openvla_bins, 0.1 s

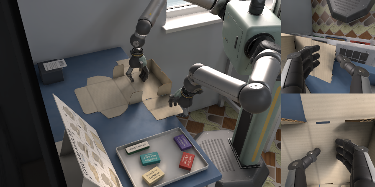R -18 -83 1706, -1 78 63, 91 -25 33, 40, tips 0 -29 145, 23 27 147, 0 28 147, -23 28 147. L 180 74 1509, -16 50 85, 37 83 -42, 43, tips 0 31 145, 23 -30 147, 0 -29 146, -23 -30 146. Base. Camera 1820, 1 -78 -62

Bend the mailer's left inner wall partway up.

128 128 128 128 128 128 79 128 128 128 128 128 128 128 128 128 128 128 128 127 126 129 128 128 128 88 128 128 128 128 128 128 128 128 128 128 128 128 128 128 128
